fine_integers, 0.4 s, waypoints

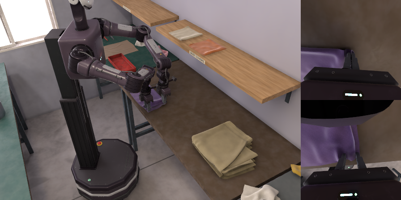R 381 -14 14, 1 0 -100, 49 -87 1, 31. L 490 45 21, 0 -1 -100, 49 -87 0, 2. Base. Camera 561 -1493 1176, -8 80 -59, 100 6 -7
38148,-1395,1388,30358,7934,209,3088,49034,4517,2131,30343,7931,-69,175,0,0,0

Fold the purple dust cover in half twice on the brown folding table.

38275,-1821,825,30438,7971,14,3117,49059,4508,2075,30339,7926,-82,0,-10,14,4
